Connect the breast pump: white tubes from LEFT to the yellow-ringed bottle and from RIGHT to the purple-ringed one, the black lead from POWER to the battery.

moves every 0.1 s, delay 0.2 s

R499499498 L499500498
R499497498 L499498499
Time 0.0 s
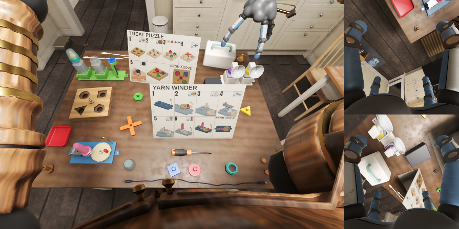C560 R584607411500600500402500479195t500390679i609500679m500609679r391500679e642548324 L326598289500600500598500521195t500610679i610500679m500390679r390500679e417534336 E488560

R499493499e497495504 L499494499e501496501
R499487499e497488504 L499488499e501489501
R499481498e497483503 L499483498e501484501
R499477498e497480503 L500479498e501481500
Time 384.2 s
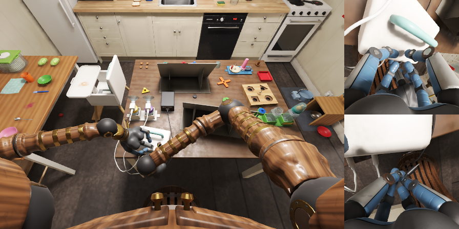C557 R476724302504597522547517414000t500502676i492515674m484498677r494484681e561628334 L464699325547588508537473589031t500525679i524500679m500475679r475500679e342607275 E500557

R513489493499502500500 L498498501499499502500i543494505
R517487494499504500500 L499495501498497503500i538495504
R522487496498508501500 L502492502497495504500
R526487496497511502500t500509494i488485493m516481489r527516485 L505489503496494506500i524497503
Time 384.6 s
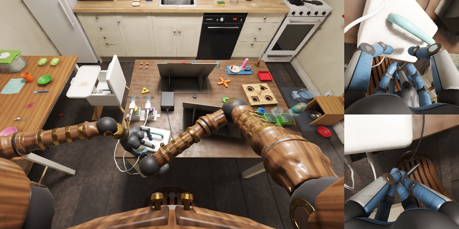C557 R481719300504598521545517412000t500502676i492515674m484498677r494484681e564627334 L464697325546589507536474590049t500535679i543498680m500466679r466500679e342607276 E500557

R529487497496513502500t500512492i484485490m516477486r531516482 L508485503496493508500i512499502
R532487499495515502500t500509494i488485493m516481489r527516485 L511482503495492508500i492502501
R533488499495516501500t500512492i484485489m516478486r531516482 L512481503495491509500i472504497
R533488499495516501500t500514491i480485487m516474483r535516479 L513482503496492509500i471504496
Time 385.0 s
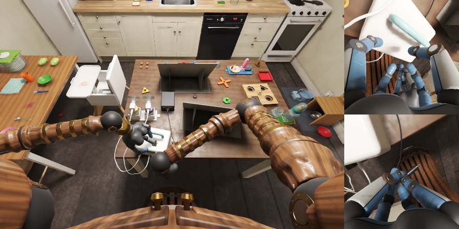C557 R492713298504599515529513405000t500502676i492515674m484497677r494484681e578625333 L466691326537593506529483594050t500535679i568495683m500466679r466500679e345608281 E500557

R533489501496516501500t500516489i477485484m516471480r538516476e544496485 L516485503497493508500i479503496
R533490504497516501500t500519487i475485481m516468477r542516472e545495483 L519487503498495508500
R533491506498516501500t500521486i472485479m516466475r544517470 L523490503498498508500
R534491508498517502500t500518488i476486482m516470478r540517473 L526492503499499507500
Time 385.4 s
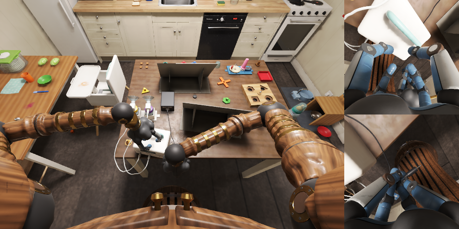C557 R506708299505600508504507400000t500502677i491515674m484496676r494483681e598624327 L471684328524597504519491598050t500535679i538499680m500466679r466500679e353609295 E500557

R534491509499517502500t500513492i485486490m516478487r532517482 L528493503499500506500
R534492509499517501500t500507496i492486496m516487493r524517488 L528493503499500506500
R534492509499517501500 L528493503500500506500
R534491510499517502500e540488470 L528494503500501506500
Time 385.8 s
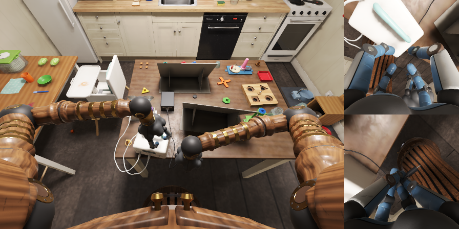C557 R521704302503600504478505403000t500502677i491514673m484496676r494483681e617620319 L481681330514599502518496598050t500535679i536500679m500466679r466500679e366610312 E500557

R533491509499516501500t500508495e539488469 L527494503499501506500
R533492509499516501500 L528494503499500506500
R532492509499516501500 L528496504500499505500
R531491507499516501500 L529500504500498503500
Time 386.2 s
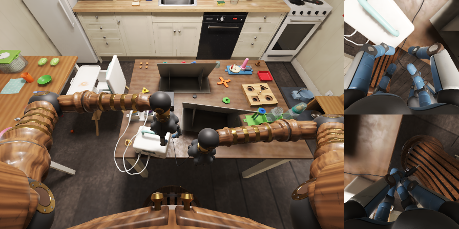C557 R535701307501600502454502411000t500502678i491514674m484496676r494484681e635614306 L493678332505600500519499598050t500535679i536500679m500466679r466500679e383610327 E500557

R529491506499516500500 L531504505500497502500
R528492505499516500500 L531508506500496501500
R528492504500515500500e520492469 L532510507500495500500e534511506
R527491503500515499500 L533512507501495499500
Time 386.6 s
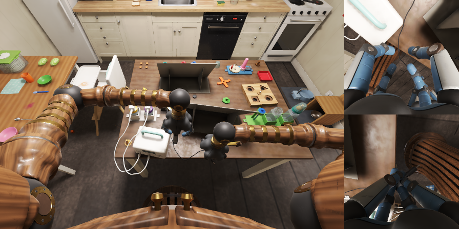C557 R549697310500600500433500426000t500502677i491514674m484496676r494484681e648608292 L507679334499600499516501599050t500535679i536500679m500466679r466500679e401610336 E500557

R527491503500515499500 L533513507501495499500
R527491504500515500500 L533512508501494499500
R526492504500515500500 L533512508501494499500
R526492503500514499500 L533512507501495499500
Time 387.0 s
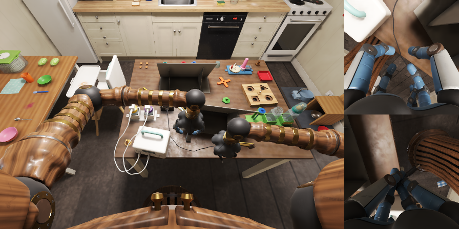C557 R562693313500600500418500443000t500502678i491514674m484496676r494484681e656603278 L522684338499600499507501600050t500535679i536500679m500466679r466500679e416614338 E500557

R524492502500513499500 L529511506501495499500
R520493502501511500500 L524508506501496499500
R513495501500508500500 L516506504501497499500
R508497500500505499500 L510504502501498499500
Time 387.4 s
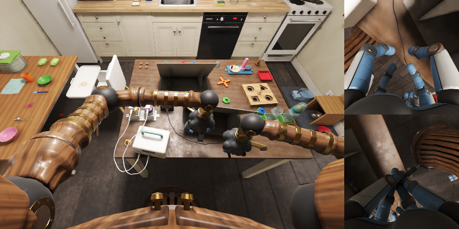C557 R573690315500600500407500462000t500502678i491514674m484496676r494484681e661599266 L535690342499600499499501600050t500535679i536500679m500466679r466500679e430616340 E500557

R503498500 L504501500
hold
R499499499500500500500
hold
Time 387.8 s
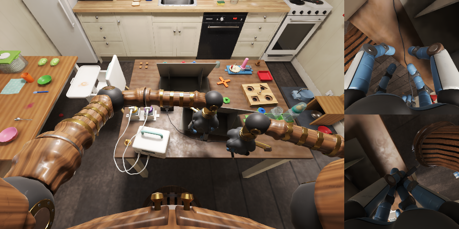C557 R576689315500600500405500468000t500502678i491514674m484496676r494484681e663597262 L540691343499600500497500600050t500535679i536500679m500466679r466500679e436616340 E500557

hold
hold
R498499499 L498499499
R497499499 L497499499
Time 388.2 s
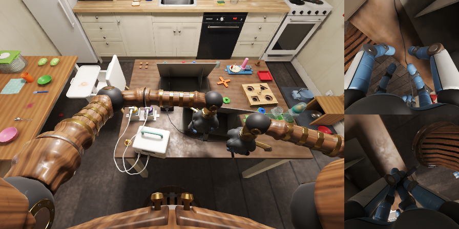C557 R577689315500600500405500468000t500502678i491514674m484496676r494484681e663597262 L540691343500600500497500600050t500535679i536500679m500466679r466500679e436616340 E500557

hold
L498500499
hold
hold
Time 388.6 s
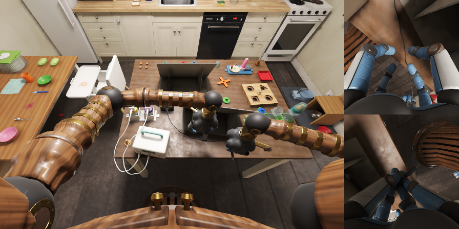C557 R576689315500600500405500468000t500502678i491514674m484496676r494484681e663597262 L539691343500600500497500600050t500535679i536500679m500466679r466500679e435616340 E500557

hold
L500505499500498500500t500494500i494500500m500505500r506500500
L500513499500496500500
L501523499500493500500t500498499i497500499m500502499r502500499
L502531499501490500500t500493497i490500496m500510496r510500496
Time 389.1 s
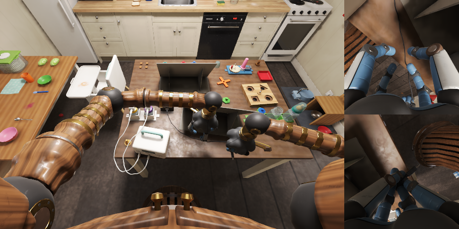C557 R576689315500600500405500468000t500502678i491514674m484496676r494484681e663597262 L540693343500600500495500600044t500532679i533500680m500468679r468500679e435617339 E500557

L502537498501489500500t500499500i498500500m500502500r501500500
L502537498501490499500
L502534498500492499500
L501530498500494500500
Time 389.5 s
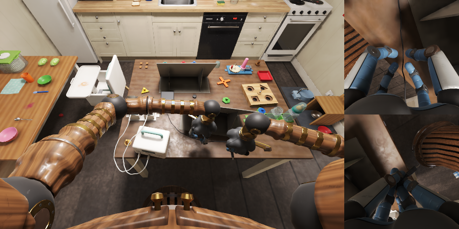C557 R576689315500600500405500468000t500502678i491514674m484496676r494484681e663597262 L541708343499600500480500598034t500527678i527500678m500473678r474500678e438623335 E500557

L500524499501497500500i501500500
L499519499
L499513499
L499508499
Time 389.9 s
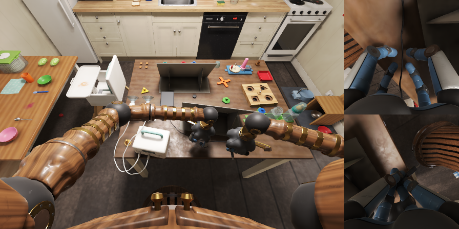C557 R576689315500600500405500468000t500502678i491514674m484496676r494484681e663597262 L542720343499600499473500596037t500529679i528500679m500472679r472500679e440629331 E500557

L499503499
hold
hold
Lt500497500i497500500m500502500r503500500
